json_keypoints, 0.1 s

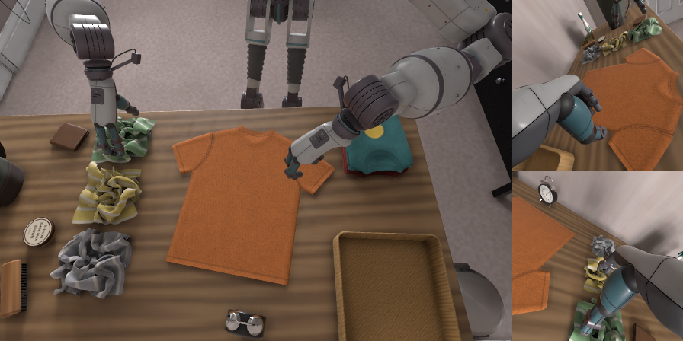R 597 -352 937, 0 0 -100, 100 0 0, 119, tips 21 -14 152, 30 130 154, 6 130 155. L 619 187 934, 0 1 -100, -60 80 1, 36, tips 22 -30 153, 30 -85 155, 6 -86 154. Base. Camera 964 157 1641, -39 -13 -91, -19 98 -6
{"right": {"points": [597.3, -352.3, 1057.2, 527.8, -352.2, 937.2, 666.8, -352.2, 937.2], "thumb": [21.3, -13.6, 151.9], "index": [29.9, 129.6, 153.6], "middle": [5.7, 130.3, 154.5]}, "left": {"points": [618.9, 186.3, 1054.1, 601.8, 209.2, 934.3, 635.4, 164.8, 933.9], "thumb": [21.5, -29.6, 153.3], "index": [29.6, -85.4, 154.7], "middle": [6.0, -85.9, 154.3]}, "base": [0.0, 0.0, 0.000]}

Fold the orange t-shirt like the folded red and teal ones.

{"right": {"points": [597.5, -352.2, 1057.1, 528.0, -352.2, 937.1, 667.0, -352.2, 937.1], "thumb": [21.2, -13.5, 151.9], "index": [30.0, 129.5, 153.6]}, "left": {"points": [608.0, 202.3, 1040.1, 593.0, 227.0, 920.4, 619.8, 178.7, 919.8], "thumb": [21.4, -30.2, 153.3], "index": [29.6, -85.6, 154.8], "middle": [6.0, -86.0, 154.5]}, "base": [0.0, -0.1, 0.000]}
